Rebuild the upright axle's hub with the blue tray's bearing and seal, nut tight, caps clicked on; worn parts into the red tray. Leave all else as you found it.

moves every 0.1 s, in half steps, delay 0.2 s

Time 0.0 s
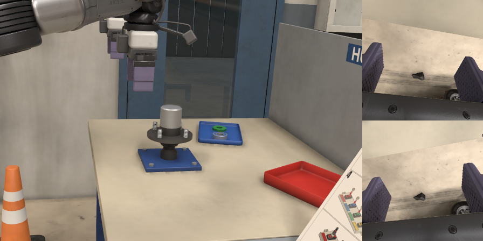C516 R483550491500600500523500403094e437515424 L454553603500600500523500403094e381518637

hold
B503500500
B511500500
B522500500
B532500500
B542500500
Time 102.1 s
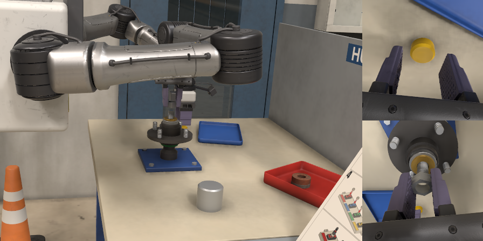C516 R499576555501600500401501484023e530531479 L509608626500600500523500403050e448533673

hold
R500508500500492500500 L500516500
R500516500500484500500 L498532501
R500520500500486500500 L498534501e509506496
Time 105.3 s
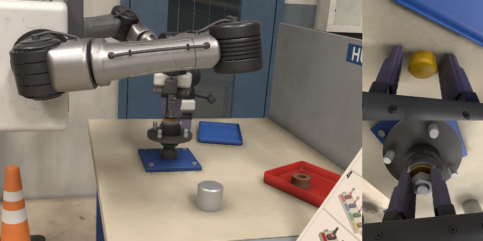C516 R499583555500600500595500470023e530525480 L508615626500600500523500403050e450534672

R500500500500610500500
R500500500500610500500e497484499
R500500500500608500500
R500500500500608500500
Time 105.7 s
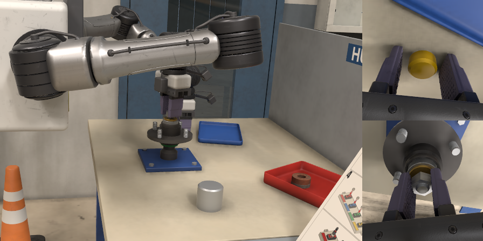C516 R499583555500600500544500410023e529522480 L508616626500600500523500403050e450534672

R502500499500608500500e496482501
R502500499500608500500
R502500499500602500500
R502500499500564500500
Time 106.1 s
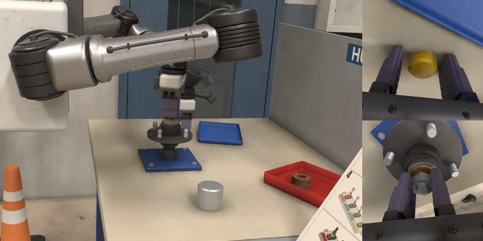C516 R499583555500600500465500406023e528519480 L508615627500600500523500403050e450534672

R502500499500524500500
hold
hold
R502500499500498500511
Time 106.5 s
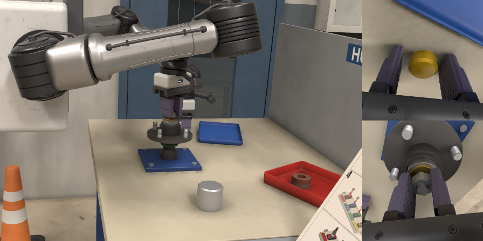C516 R499583555500600500432500427023e528518481 L508615627500600500523500403050e450534672

hold
hold
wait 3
R500500500500500500500
hold
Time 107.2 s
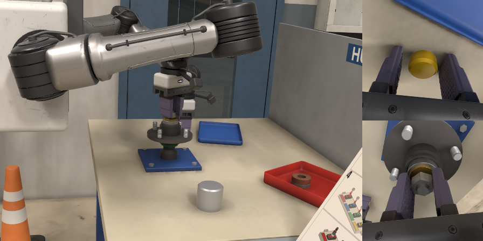C516 R499583555500600500432500427034e528518480 L508615626500600500523500403050e450534672

R498500501500492500500
R500500500500450500500
R500500500500408500500e503510498
R500500500500388500500
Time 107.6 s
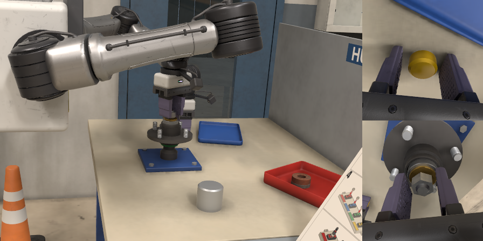C516 R499583555500600500437500422034e528519481 L508615626500600500523500403050e450534672

R500500500500384500500
R500500500500384500500
R500500500500384500500e503512498
R500500500500384500500
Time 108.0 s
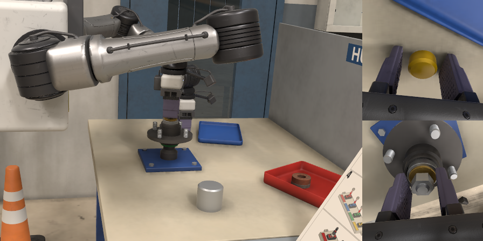C516 R499583555500600500515500401034e529522480 L508615626500600500523500403050e450534672

R500500500500382500500
R500500500500382500500e502512499
R500500500500384500500
R500500500500384500500
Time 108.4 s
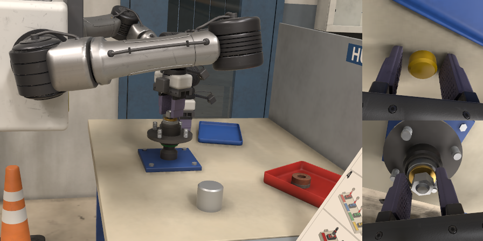C516 R499583555500600500585500448034e530525480 L508616626500600500523500403050e450534672

R500500500500384500500e501510502
R500500500500384500500
R500500500502384499500
R500502500502384499500e502508496
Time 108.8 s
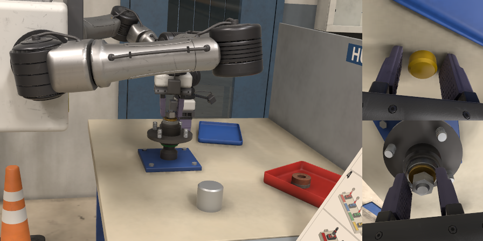C516 R499583555500600500595500532034e530528480 L508615626500600500523500403050e450534672

R500500500500382500500
R500500500500384500500
R500500500500384500500
R500500500500384500500
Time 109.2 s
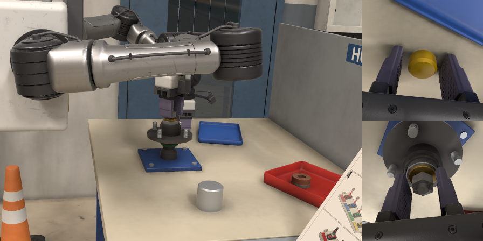C516 R499583555500600500536500593034e530530479 L508615626500600500523500403050e450534672

R500500500500384500500e499502503
R500500500502384499500
R500500500502384499500
R500500500500384500500
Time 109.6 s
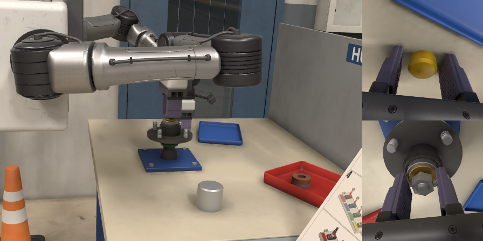C516 R499583555500600500452500588034e531532479 L508616626500600500523500403050e450534672

R500500500500390500466
R500500500500432500500
R500500500500476500500
hold
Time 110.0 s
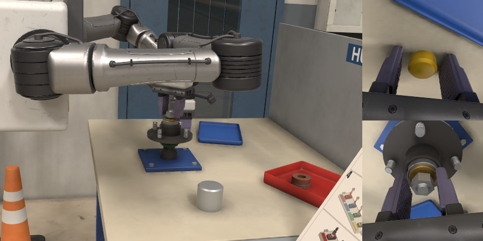C516 R499583555500600500403500526034e531534479 L508615626500600500523500403050e450534672

hold
hold
R500500500500508500500e501492497
R500500500500548500500e498486501
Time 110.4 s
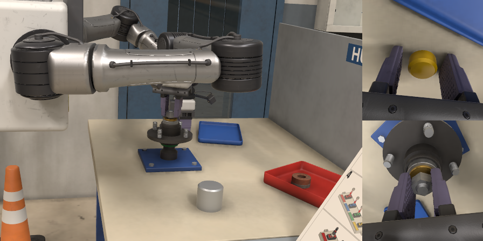C516 R499583555500600500402500522023e531534479 L508615626500600500523500403050e450534672

R500500500500592500500
R500500500500614500500
R500500500500616500500
R500500500500616500500
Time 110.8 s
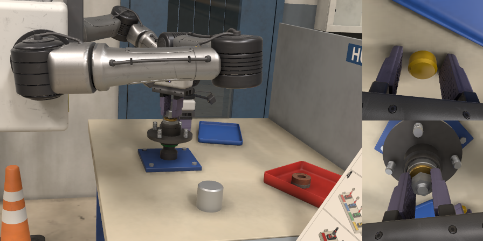C516 R499583555500600500422500563023e531532479 L508616626500600500523500403050e450534672

R500500500500618500500e498486501
R500500500500618500500
R500500500500616500500
R500500500500616500500
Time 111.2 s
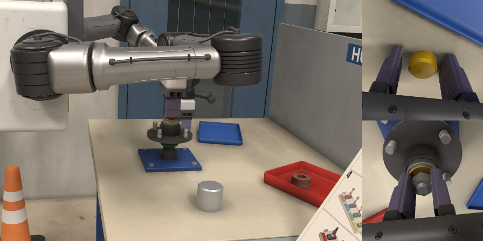C516 R499583555500600500499500600023e530530479 L508615626500600500523500403050e450534672

R500500500500618500500e498488501
R500500500500618500500
R500500500500616500500
R500500500500616500500e498488501
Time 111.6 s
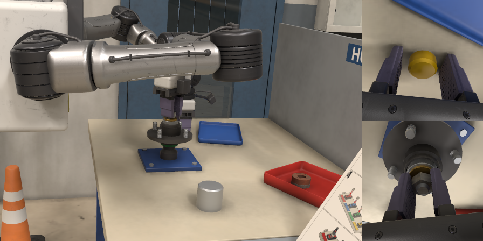C516 R499583555500600500576500565023e530528480 L508616626500600500523500403050e450534672

R500500500501616502500
R500500500501618502500
R500500500500618500500e499486498
R500500500500618500500
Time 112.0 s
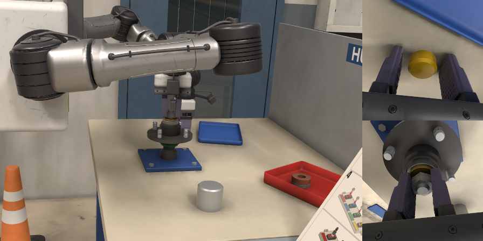C516 R499583555500600500599500484023e530526480 L508615626500600500523500403050e450534672

R500500500501618502500e497484499
R500500500500618500500
R500500500500616500500
R500500500501616502500
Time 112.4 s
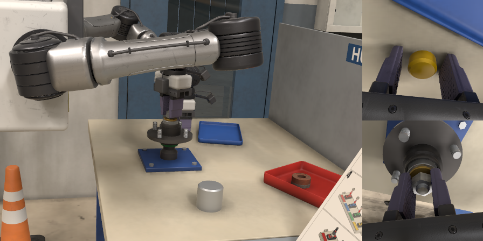C516 R499583555500600500550500413023e529523480 L508615626500600500523500403050e450534672

R500500500500616500500e497484499
R500500500500618500500
R500500500500610500500e496482501
R500500500500568500500
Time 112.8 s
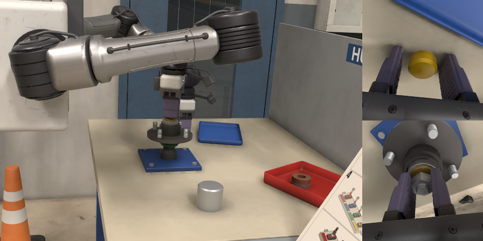C516 R499583555500600500466500406023e529520481 L508616626500600500523500403050e450534672

R500500500500524500500
hold
hold
R500500500500500500511
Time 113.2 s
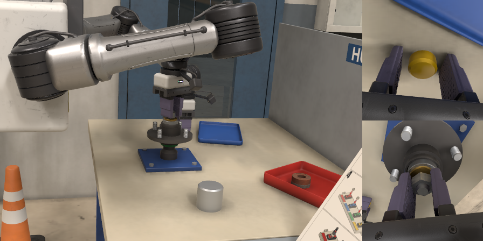C516 R499583555500600500431500428023e528518481 L508615626500600500523500403050e450534672

hold
hold
hold
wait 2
R500500500500492500500
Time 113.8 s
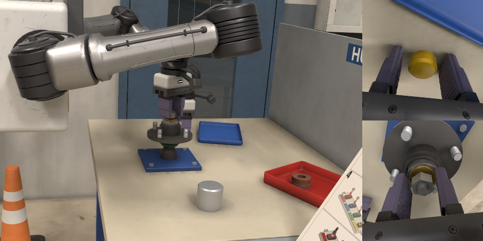C516 R499583555500600500431500428034e528518481 L508615626500600500523500403050e450534672

R500500500500452500500
R500500500500408500500
R500500500500388500500e503514501
R500500500500384500500
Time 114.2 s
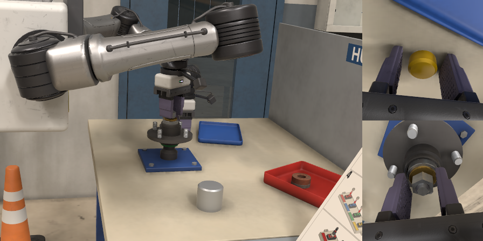C516 R499583555500600500460500408034e529520480 L508615626500600500523500403050e450534672

R500500500500384500500
R500502500500384500500e503514498
R500500500500384500500
R500500500500384500500
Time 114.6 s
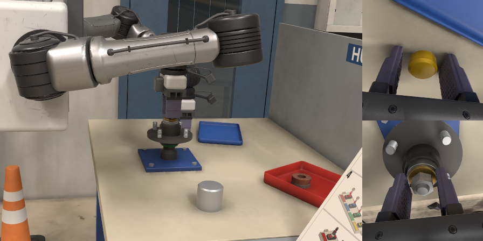C516 R499583555500600500544500410034e529523480 L508615626500600500523500403050e450534672

R500500500500384500500e502510499
R500500500500384500500
R500500500500384500500
R500500500500382500500
